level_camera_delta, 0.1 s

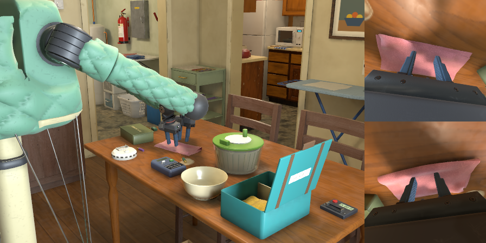R -2 678 1965, -11 99 -13, 76 0 -65, 41. L -59 678 1898, 11 99 13, -76 0 65, 42. Base. Camera 720, 0 28 96, 100 1 0

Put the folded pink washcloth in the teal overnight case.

R501508501 L500508500 B500500500
